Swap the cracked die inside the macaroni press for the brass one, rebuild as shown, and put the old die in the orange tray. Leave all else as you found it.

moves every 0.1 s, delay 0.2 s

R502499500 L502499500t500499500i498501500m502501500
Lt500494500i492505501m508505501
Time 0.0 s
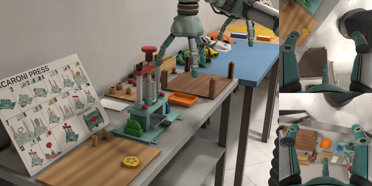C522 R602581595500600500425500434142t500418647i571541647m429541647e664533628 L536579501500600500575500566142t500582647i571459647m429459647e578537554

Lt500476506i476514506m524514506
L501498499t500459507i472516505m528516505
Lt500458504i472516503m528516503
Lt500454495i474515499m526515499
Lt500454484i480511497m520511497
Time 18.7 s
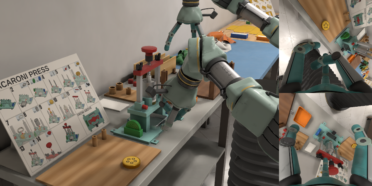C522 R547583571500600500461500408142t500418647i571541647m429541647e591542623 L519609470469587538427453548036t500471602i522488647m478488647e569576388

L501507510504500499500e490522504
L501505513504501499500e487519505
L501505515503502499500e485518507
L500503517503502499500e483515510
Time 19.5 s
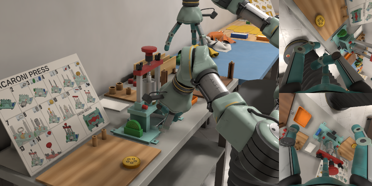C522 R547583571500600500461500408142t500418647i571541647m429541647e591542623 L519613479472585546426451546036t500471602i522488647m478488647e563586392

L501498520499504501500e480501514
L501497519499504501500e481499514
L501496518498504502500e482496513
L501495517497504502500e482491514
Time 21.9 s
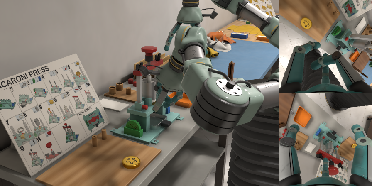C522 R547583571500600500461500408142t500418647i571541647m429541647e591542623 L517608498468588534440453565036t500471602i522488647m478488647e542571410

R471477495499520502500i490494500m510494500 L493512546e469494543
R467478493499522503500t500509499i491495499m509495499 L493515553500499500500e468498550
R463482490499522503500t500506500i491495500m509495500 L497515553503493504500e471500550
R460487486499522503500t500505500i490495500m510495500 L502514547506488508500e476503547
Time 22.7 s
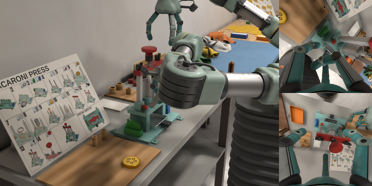C522 R524573564495600499424496435102t500437647i549529647m451529647e582536606 L514617526457584533435446554036t500471602i522488647m478488647e526570436

R479502492500509502500t500508500i496498500m504498500 L504505520505491506500
R490500496t500508500m503498500 L504502511503495503500
Rt500498500
R501498499500500501500t500504500i489494499m511494499 L502498501
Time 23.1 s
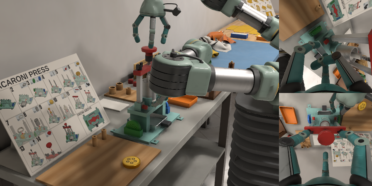C522 R511575559493600499414494449085t500447647i543525647m457525647e575538591 L515620536445577532433436539036t500471602i522488647m478488647e522570451

Rt500501500i499499500m502499500
Rt500510499i492495498m508495498
Rt500503500i504502500m495503500
hold
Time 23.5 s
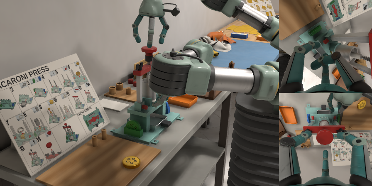C522 R511574558492600500414493449074t500450647i537522647m464521647e575538589 L515620536445577532433436538036t500471602i522488647m478488647e521570453

hold
hold
L495504504499500501500
L488509509
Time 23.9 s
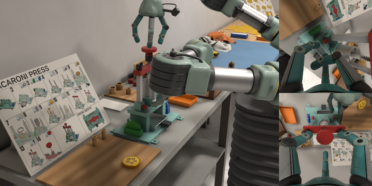C522 R511574559492600499414493449077t500453647i540523646m460523646e575538590 L515620536445577532433436538036t500471602i522488647m478488647e521570453

L484513511
L485514511500501500500
L488513508
L491511506
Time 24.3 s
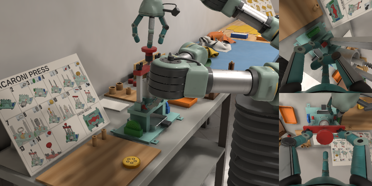C522 R510574559492600499414493449077t500453647i540523646m459524646e575538590 L510624539444577531433436538036t500471602i522488647m478488647e521573454

L496506503
L499502502
R502499501
hold
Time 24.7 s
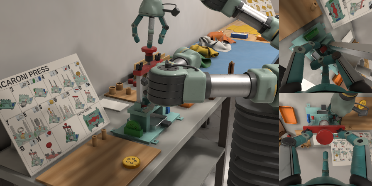C522 R510574559492600500414493449077t500453647i540523646m459524646e575538590 L507628541445577532434436539036t500471602i522488647m478488647e520578455

hold
Li495502501m505502501
hold
Li496502501
Li496503500m504503500
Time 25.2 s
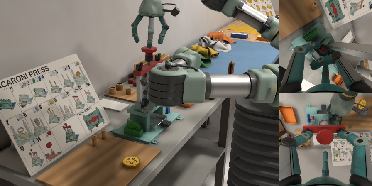C522 R510574559492600499414493449077t500453647i540523646m459524646e575538590 L507628541445577532434436539034t500471602i520488647m480489647e520578455

Li496503500m504503500
Li496503500m504503500
Li495503500m505503500
hold
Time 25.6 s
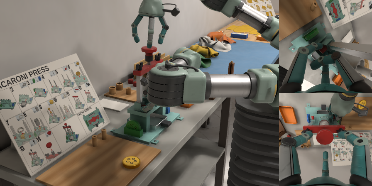C522 R510574559492600499414493449077t500453647i540523646m459524646e575538590 L507628541445577532434436539026t500471602i515491648m485491648e520578455

Li495501500m505501500
Li494501500m506501500
Li493501499m507501499
hold
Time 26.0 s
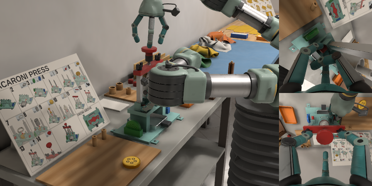C522 R511574559492600499414493449077t500453647i540523646m459524646e575538590 L507628541445577532434436539025t500471602i514493649m486493649e520578455

hold
L507499497
L513499494
L518499491
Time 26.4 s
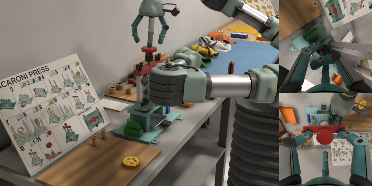C522 R510574559492600499414493449077t500453647i540523646m459524646e575538589 L507628541445577532434436539024t500471602i514493650m486493650e520578455

L519499491
L518499491
L518498490
L516495484498501497500
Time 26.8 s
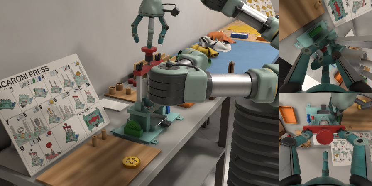C522 R510574559492600499414493449077t500453647i540523646m459524646e575538590 L512628538444577532434436539024t500471602i514493650m486493650e520577454

L512491475496502494500
L499491464496505494500
L486493456497506496500
L474498449499507498500
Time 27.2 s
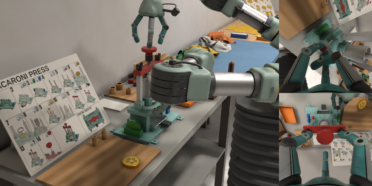C522 R510574559492600499414493449077t500453647i540523646m459524646e575538590 L517626531448580531432440542024t500471602i514493650m486493650e521574449

L469500447500506499500
L466503446500505501500
L466507448500504502500
L465511449501502502500
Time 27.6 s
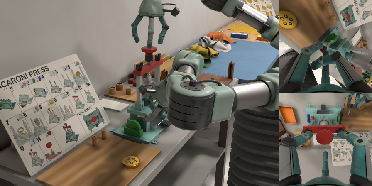C522 R510574558492600500414493449077t500453647i540523646m459524646e575538590 L508626512454582534434442548024t500471602i514493650m486493650e530578425

L464512450501501502500
L464513449501501503500
L464513449501501503500
L465513449502501503500
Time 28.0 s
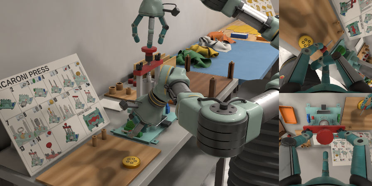C522 R510574559492600499414493449077t500453647i540523646m459524646e575538590 L494630493453580536436441549024t500471602i514493650m486493650e543583407

L465513450502501503500
L466514451
L468516455501501502500
L476521467501501502500
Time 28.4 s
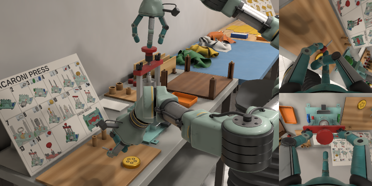C522 R510574559492600499414493449077t500453647i540523646m459524646e575539590 L481636475451578539439437548024t500471602i514493650m486493650e553585398

L486527480
L495529492
L500525497
L502515500
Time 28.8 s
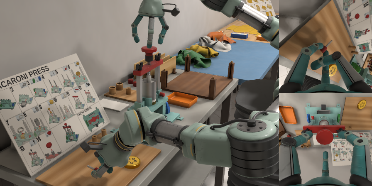C522 R510574559492600500414493449077t500453647i540523646m459524646e575539590 L472645463450577540440436548024t500471602i514493650m486493650e556587396

hold
hold
hold
hold
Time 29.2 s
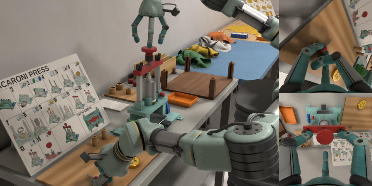C522 R511574559492600499414493449077t500453647i540523646m459524646e575539590 L472650463450577540440436548024t500471602i514493650m486493650e556588396

L501499501i505497500m495497500
Li504497500m496497500
Lm496497500
Li505496500m495496500
Li507495501m493495501
Li508494502m492494502
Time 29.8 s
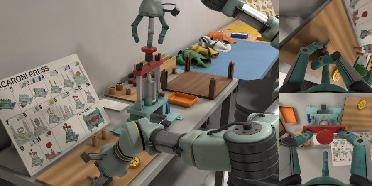C522 R510574559492600499414493449077t500453647i540523646m459524646e575539590 L472650463450577540440436548026t500471602i516493649m484492649e556588396

hold
hold
hold
L505490498
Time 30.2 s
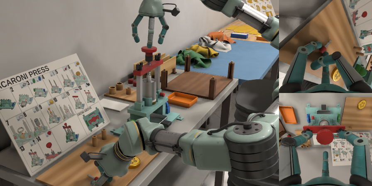C522 R511574559492600499414493449077t500453647i540523646m459524646e575539590 L472650463450577540440436548032t500471602i519490649m481490649e556588396

L510480499
L517473509499499500500
L523473524499499499500i497502498m503502498
L527474537498499498500i499500498m501501498
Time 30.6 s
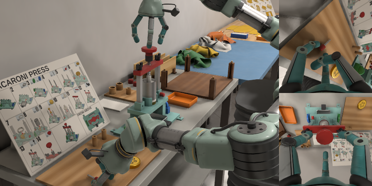C522 R510575559492600500414493449077t500453647i540523646m459524646e575539590 L474646463450577540440436548039t500471602i524487651m477487651e557588395

L530475545i501499498m500500498
L532475549498500497500i501499499m499499499e479495515
L533475550498500497500i500500498m500500498e475492519
L533475549498499497500i499501498m501500498
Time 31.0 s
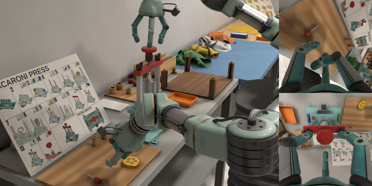C522 R510574559492600499414493450077t500453647i540523646m459524646e575538590 L484638476451578538438438549038t500471602i523487649m478488649e556586396

L533476549498499498500i499501498
L532477550498499498500
L532478551499499498500
L532482552499498498500
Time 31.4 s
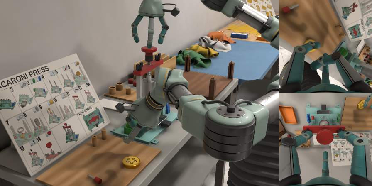C522 R510574559492600500414493449077t500453647i540523646m459524646e575539590 L495629493453581535436441549036t500471602i522488647m479488647e546583404

L533485553500497499500
L532489554500497500500
L532491555500497501500
L531495555501497501500
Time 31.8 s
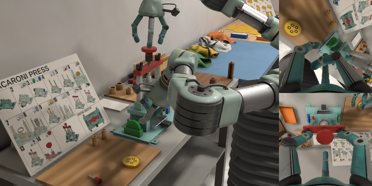C522 R510574559492600500414493449077t500453647i540523646m459524646e575539590 L507623512453582533434443548036t500471602i521488646m479488647e533578420

L531497556501497501500
L530498556501496501500
L530498556501496502500
L531498556502496502500
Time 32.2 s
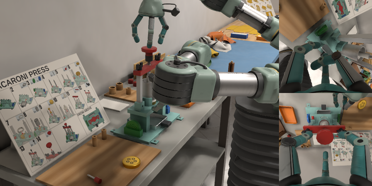C522 R510574559492600500414493449077t500453647i540523646m459524646e575538590 L517622532451581532433442545036t500471602i521488646m479488647e523572444

L530499555502496502500
L523500554502497502500
L513503552502498503500
L501507546
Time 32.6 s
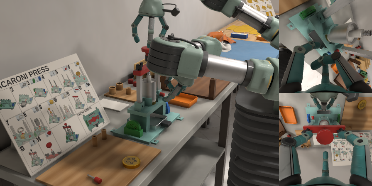C522 R510574559492600499414493449077t500453647i540523646m459524646e575538589 L528622552447579531432439541036t500471602i521488646m479488647e521564473

L492510538502500502500
L488513526
L488513515501500502500
L493510506
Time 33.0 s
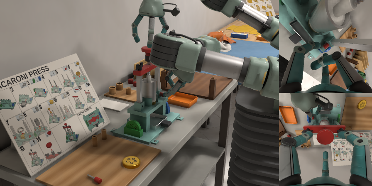C522 R511574559492600499414493449077t500453647i540523646m459524646e575538589 L527625569445577531433437539036t500471602i521488646m479488647e523566492

hold
hold
hold
Li495502501m504503501
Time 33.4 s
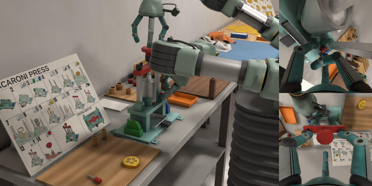C522 R511574559492600499414493449077t500453647i540523646m459524646e575538589 L525628572444577532434436539036t500471602i521488646m479488647e523571494

hold
Lm504502501
L501498500i496503501m505502501
Li496503500m505502500
Li496503500m505503500
